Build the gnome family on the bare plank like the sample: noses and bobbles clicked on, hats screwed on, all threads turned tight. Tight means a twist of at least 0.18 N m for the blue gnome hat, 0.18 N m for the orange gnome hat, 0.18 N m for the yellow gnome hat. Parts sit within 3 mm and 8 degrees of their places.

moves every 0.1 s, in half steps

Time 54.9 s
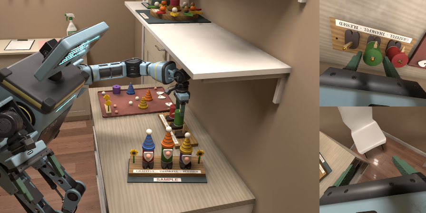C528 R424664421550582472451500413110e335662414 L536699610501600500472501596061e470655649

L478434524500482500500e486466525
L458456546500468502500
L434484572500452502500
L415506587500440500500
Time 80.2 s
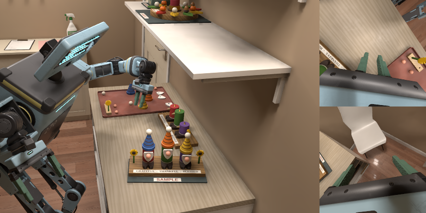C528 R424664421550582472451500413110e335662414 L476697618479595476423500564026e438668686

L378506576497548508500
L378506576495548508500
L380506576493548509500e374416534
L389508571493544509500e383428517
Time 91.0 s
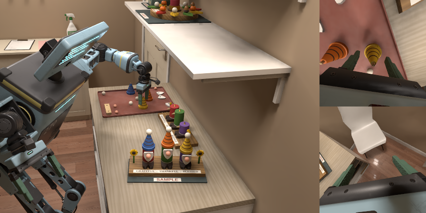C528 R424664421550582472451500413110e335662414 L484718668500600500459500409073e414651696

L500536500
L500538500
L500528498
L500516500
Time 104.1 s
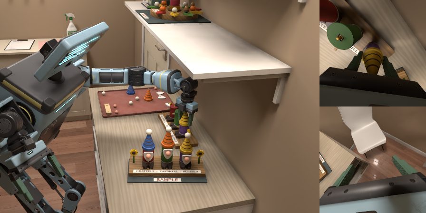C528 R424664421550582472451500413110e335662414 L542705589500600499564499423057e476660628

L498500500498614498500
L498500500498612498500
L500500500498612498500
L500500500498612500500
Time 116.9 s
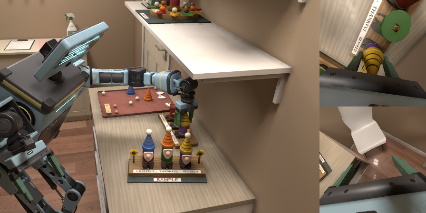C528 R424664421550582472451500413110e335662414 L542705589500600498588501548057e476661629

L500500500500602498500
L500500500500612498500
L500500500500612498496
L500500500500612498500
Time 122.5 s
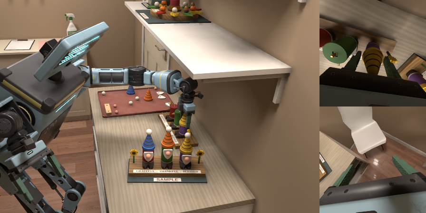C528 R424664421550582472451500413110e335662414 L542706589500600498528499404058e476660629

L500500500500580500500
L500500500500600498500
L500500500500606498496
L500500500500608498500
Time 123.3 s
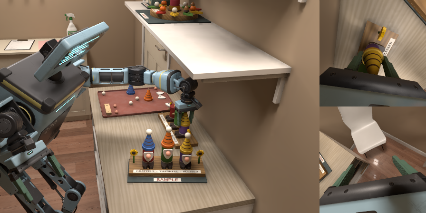C528 R424664421550582472451500413110e335662414 L542706589500600498405499467057e476659629

L500500502502608498500
L500500502502604498500
L500500502500588498500
L500500502500566498500
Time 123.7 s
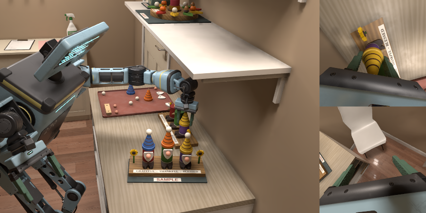C528 R424664421550582472451500413110e335662414 L542706589500600499409500542057e476659629

L500500502500536498500
hold
hold
L500502502498502500490
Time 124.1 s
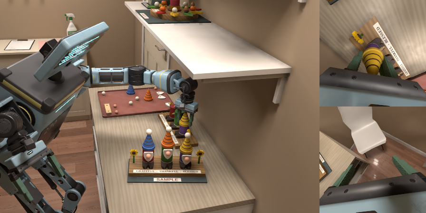C528 R424664421550582472451500413110e335662414 L542706589500600499417500555057e476659629

L500502502498504500500
L500502502500506498500
L500502502500506498500
hold
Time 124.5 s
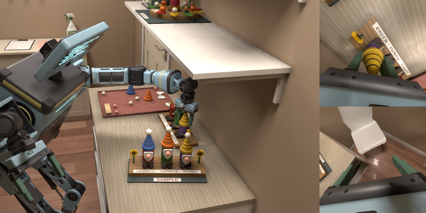C528 R424664421550582472451500413110e335662414 L542706589500600499419501558056e476659629

hold
L500500500500500500500
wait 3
L500500500500500500510
hold
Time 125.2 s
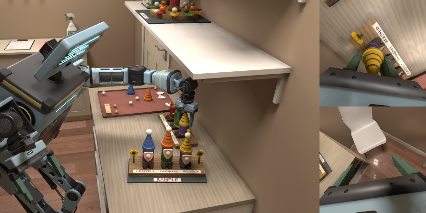C528 R424664421550582472451500413110e335662414 L542706589500600499419501558066e476659629

hold
hold
L500500500
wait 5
L500500498
hold
hold
hold
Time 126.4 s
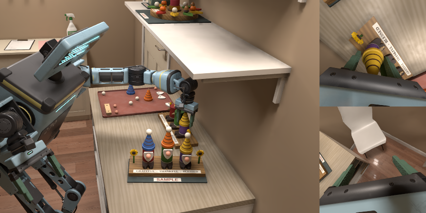C528 R424664421550582472451500413110e335662414 L542706589500600499419501558066e476659629

L500488502
L500472502
L500446502
L498424506500496500500
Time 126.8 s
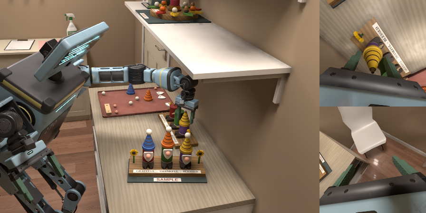C528 R424664421550582472451500413110e335662414 L542699589500600499419501558066e476656629

L492416523500482500500
L480424546500466500500
L468450579500444500500
L458476604500424502500
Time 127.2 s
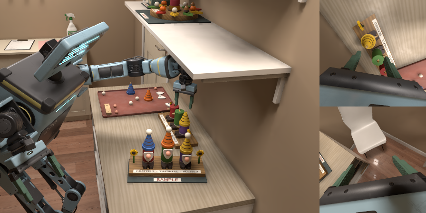C528 R424664421550582472451500413110e335662414 L538684599501600499406501535066e474649638

L451500618500412502500
L450512620500406502506
L448518621500406502500
L448518623500408502500
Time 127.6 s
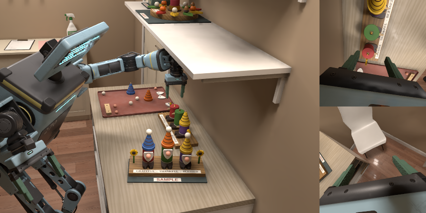C528 R424664421550582472451500413110e335662414 L527685626500600499406500467072e463653663

L450518624500406502500
L450518622500406502500
L450518620502408502500
L448516623502406502500
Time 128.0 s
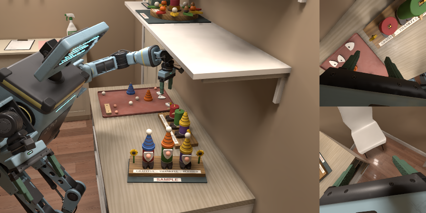C528 R424664421550582472451500413110e335662414 L516689653500600499450499413072e447656680

L448518623500406502500
L446518621500406502500
L435518614502406502500
L424516602502410500500
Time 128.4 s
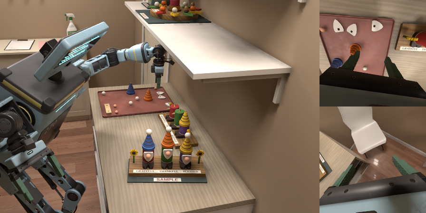C528 R424664421550582472451500413110e335662414 L503693680500600499520499402072e429657691

L411516593502410500500
L403516588502410500500e396500530
L398518582500412502500e395502522
L398522580500414502500e399504514
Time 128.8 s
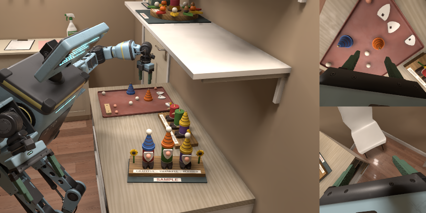C528 R424664421550582472451500413110e335663414 L482697700500600500578500437072e406657698

L406536576500418500500e408502507
L413550569500426502500e416500501
L436560549502446502500e444500499
L459564533502464500500e466506499
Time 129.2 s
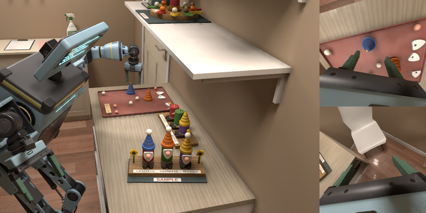C528 R424664421550582472451500413110e335662414 L463707714500600500599500487072e389657699

L479552518500482500500
L493534507500494500500
L498516500
hold
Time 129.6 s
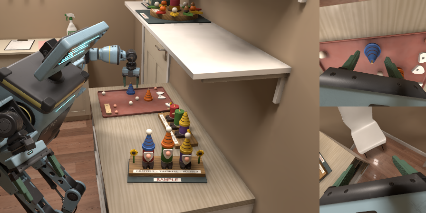C528 R424664421550582472451500413110e335662415 L461715717500600500600500495072e386658698

hold
L500502500
L498508498
L498522498
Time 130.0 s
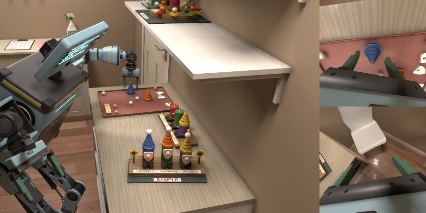C528 R424664421550582472451500413110e335662415 L460717717500600500600500495072e386658698

L500534500
L500540500
L500542500e502508500
L500534500
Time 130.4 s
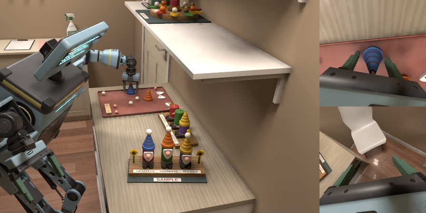C528 R424664421550582472451500413110e335662415 L460726717500600500600500495072e387659698

L500520500
L500508500
L500502500
hold
L500502500500500500482
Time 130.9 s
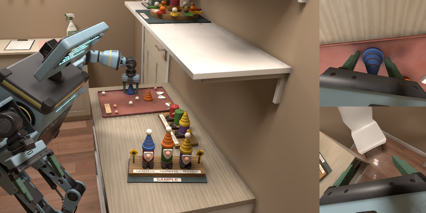C528 R424664421550582472451500413110e335662414 L460727717500600500600500495072e387659698

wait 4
L498502500500500502496
hold
hold
L500490498
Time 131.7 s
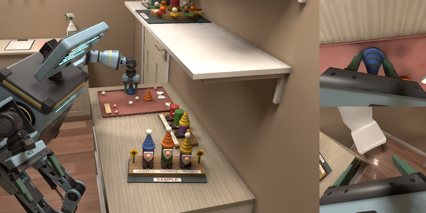C528 R424664421550582472451500413110e335662414 L461727717500600500600500495057e387659698

L505476492
L522456474500498500500
L537440457500494500500
L551432440500492500500e540504503
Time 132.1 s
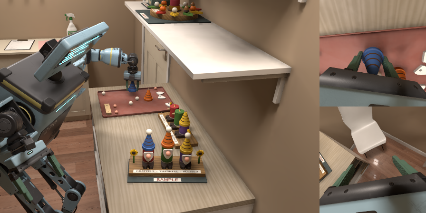C528 R424664421550582472451500413110e335662414 L465718711500600500600500497057e389658699

L562430425500492500500
L569434416500492500500
L571442410500490500500
L575456408500490500500
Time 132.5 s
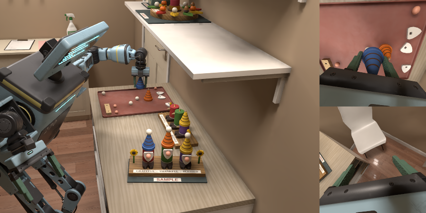C528 R424664421550582472451500413110e335662415 L479704693500600501600500504057e403658698

L577470406500490500500
L580478403500490500500
L580482401500490500500
L580484399500490500500
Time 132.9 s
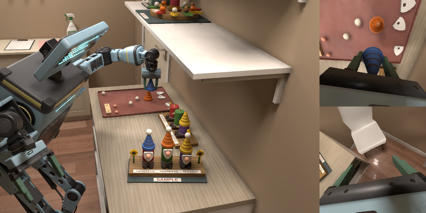C528 R424664421550582472451500413110e335662415 L496698672500600500599500512057e424657693

L580486401500488500500
L580486401500488498500
L580484401500490498500e595486436
L580484401500490500500
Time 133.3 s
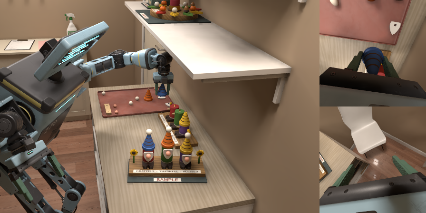C528 R424664421550582472451500413110e335662414 L514695650499600500598501520057e446656681

L578484403500490498500
L566494418500490498500
L549502438500492498500
L529510464
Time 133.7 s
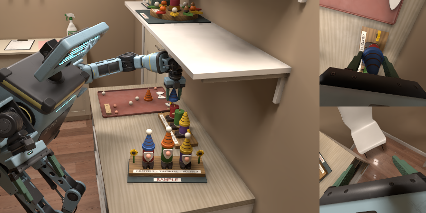C528 R424664421550582472451500413110e335662414 L528694631499600500596501527057e461654665

L513514485
L504514496
L502508498500500500500
L500504500
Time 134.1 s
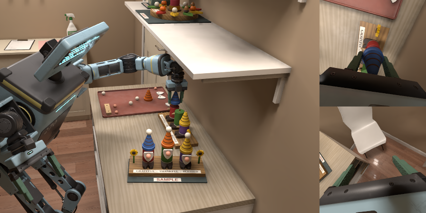C528 R424664421550582472451500413110e335662414 L530696629500600500596500528057e463655663

hold
hold
L500498500
hold
hold
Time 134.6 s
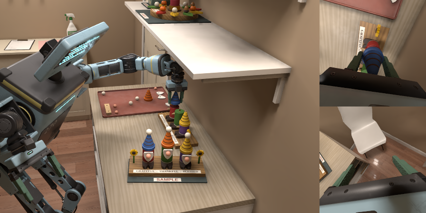C528 R424664421550582472451500413110e335662414 L530696629500600500596500528057e463655663

L500500500502500502500
L500500502504500502500
L500502502
L500504502502500500500
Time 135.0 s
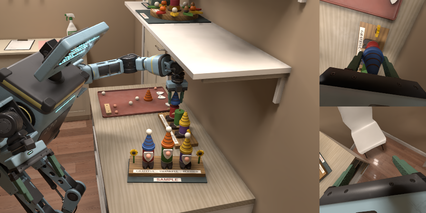C528 R424664421550582472451500413110e335662414 L530697629499600502596500528057e463655662

L500510500
L500516500
L500518500
L500518500
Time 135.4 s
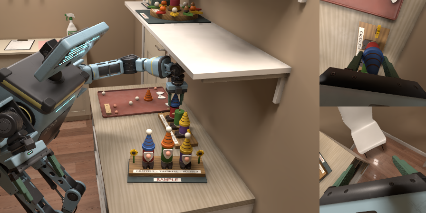C528 R424664421550582472451500413110e335662414 L530700630499600502596500528057e463656662

L500516500
L500512500
hold
hold
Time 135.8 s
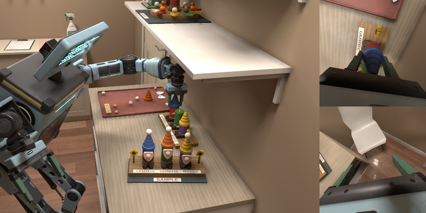C528 R424664421550582472451500413110e335662414 L530701630499600502596500528057e463657662

L500506498504528502500
L500506498506558502500
L500506498502584500500
L498506498500606500500
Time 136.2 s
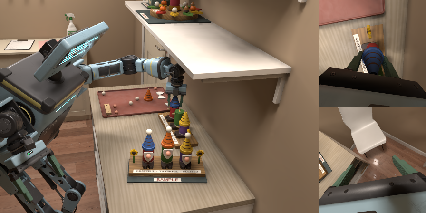C528 R424664421550582472451500413110e335662414 L530701630501600505598500480057e463657663

L498506498500616500500e491496513
L498506498500618500500
L498506498500618500500
L498506498500618500500
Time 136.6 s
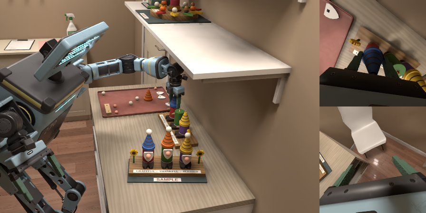C528 R424664421550582472451500413110e335662414 L530701630506600503546500411057e461657665

L498506498500616500500
L498506498502614500500
L498506500502614500500e493498509
L500506500500612502500
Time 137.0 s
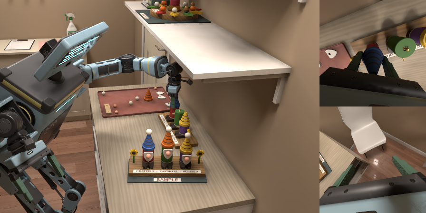C528 R424664421550582472451500413110e335662414 L530701630507600498464501407057e459657667

L500506500502612502500
L500506498502612500500
L500506498500612500500
L500506498502614500500
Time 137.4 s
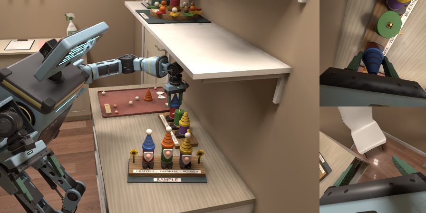C528 R424664421550582472451500413110e335662414 L530701630504600494407502464057e459657667

L500506498502614500500e507498491
L500506498500614500500
L500506498500612500500
L500506498502612500500
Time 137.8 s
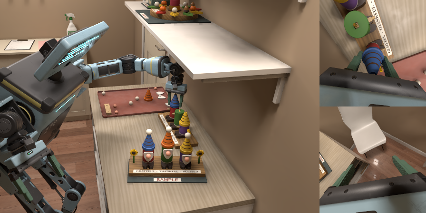C528 R424664421550582472451500413110e335662415 L530701630500600494411503546057e461657665

L500506498502612500500
L500506498500612500500
L500506498500614502500e509492487
L500504498502614500500
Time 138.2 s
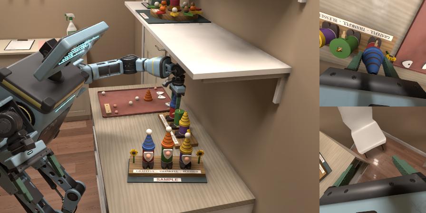C528 R424664421550582472451500413110e335662415 L530701630496600497476502597057e463656662

L500504498502608500500
L500504498500590500500
L500504498500562502500
L500504498500530502500
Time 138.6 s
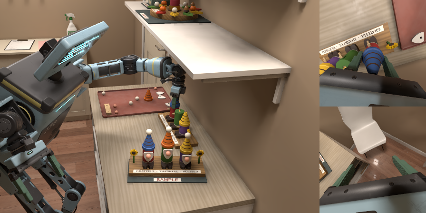C528 R424664421550582472451500413110e335662415 L530701630495600500533501595057e464656661

L500504498500510500500
hold
hold
L500500500
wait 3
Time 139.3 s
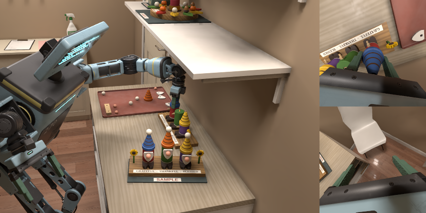C528 R424664421550582472451500413110e335662415 L530701630496600500534501594057e464656661

L500502500500476500510
L500504500500446500509
L500504500500420500500
L500500500500400498500
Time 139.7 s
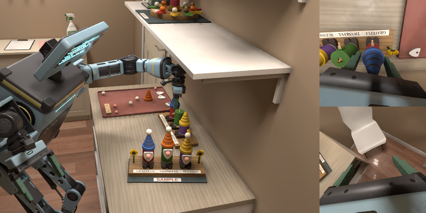C528 R424664421550582472451500413110e335662415 L530702630496600498488501599066e463657662

L500500500500392498500
L498500502500392500500
L498500500500390500500
L500500500500390500500e491494511
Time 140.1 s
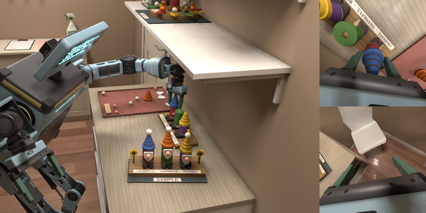C528 R424664421550582472451500413110e335662415 L530702630499600496419502558066e462658664

L500500500500390500500
L500500500500390500500
L500500500500390500500
L498500500500390500500
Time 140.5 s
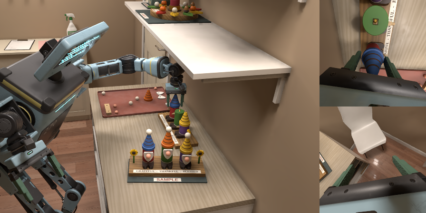C528 R424664421550582472451500413110e335662415 L530702630502600496402502479066e461657665

L498500498500390500500
L500500500500390500500
L500500500500390502500
L500500500500392502500e504494496
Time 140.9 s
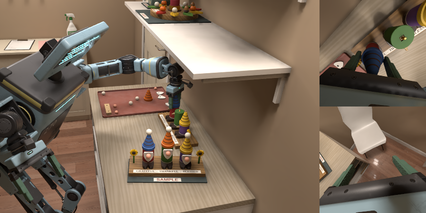C528 R424664421550582472451500413110e335662415 L530702630504600498450500413066e460658666

L500502498500390502500
L500500498500390500500
L500502500500392500500
L500500500498392500500
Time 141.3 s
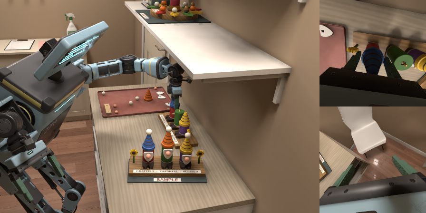C528 R424664421550582472451500413110e335662415 L530702630503600501531500405066e461657665

L500500500498390502500
L502500500498390502500e502494496
L502500500498388500500
L500498500498390500500
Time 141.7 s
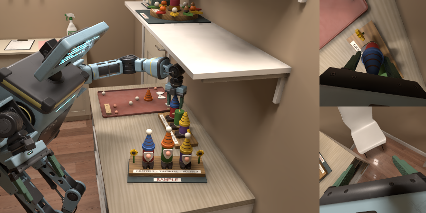C528 R424664421550582472451500413110e335662415 L530702630502600500591499459066e462657664

L500498500498392500500
L500500500498390500500
L500502500498390500500
L500502500498396500500
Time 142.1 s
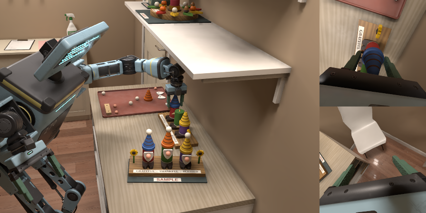C528 R424664421550582472451500413110e335662415 L530702630501600500592499540066e462658664

L500500500500410500500
L500498500500434500500
L500500500498464500500
hold
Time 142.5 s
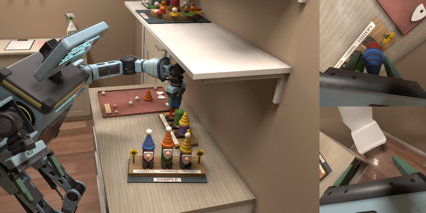C528 R424664421550582472451500413110e335662415 L530702630501600499568500574066e462659664

hold
hold
L500500500500526500489e500494500
L500500500502554500500
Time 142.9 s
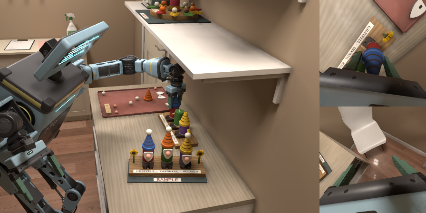C528 R424664421550582472451500413110e335662415 L530702630501600499577500564058e462658664

L500498500502580500500
L500500500500600500495
L500500500500608500500
L500500500500612500500
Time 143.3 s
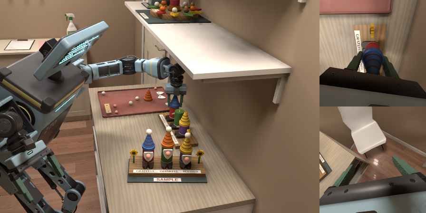C528 R424664421550582472451500413110e335662415 L530702630501600499600499494057e462658664

L500500500500610500500e498492502
L500500500500610500500
L500500500502610498500
L502500500502608498500
